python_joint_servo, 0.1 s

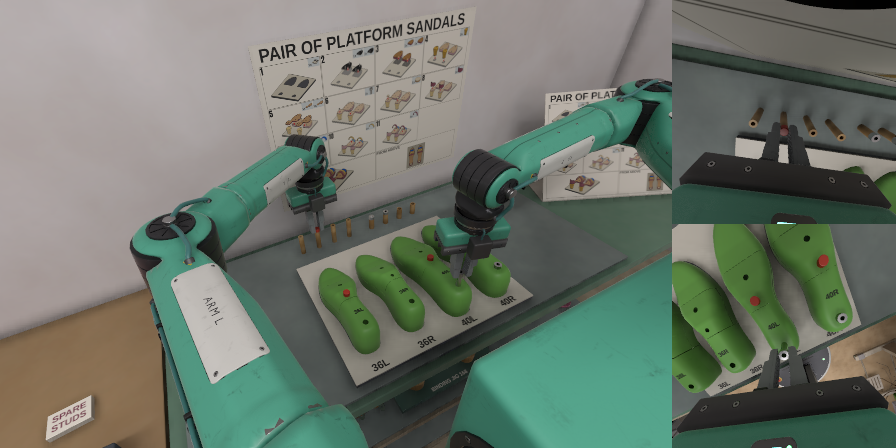R joints 93 38 -92 132 -91 90 -67, 403 -111 127, 4 -2 -100, -31 -95 0, 14. L joints 90 14 -95 63 -88 84 -131, 724 64 80, 0 -1 -100, 0 -100 1, 12. Torso joints 588. Base. Camera 84 257 614, 73 -28 -62, -42 -90 -8
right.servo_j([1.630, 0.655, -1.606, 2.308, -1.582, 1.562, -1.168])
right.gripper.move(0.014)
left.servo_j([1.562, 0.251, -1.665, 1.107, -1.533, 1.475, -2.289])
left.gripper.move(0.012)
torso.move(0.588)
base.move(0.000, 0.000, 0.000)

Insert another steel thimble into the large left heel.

right.servo_j([1.621, 0.659, -1.607, 2.308, -1.590, 1.564, -1.120])
right.gripper.move(0.000)
left.servo_j([1.563, 0.252, -1.665, 1.108, -1.533, 1.475, -2.288])
left.gripper.move(0.000)
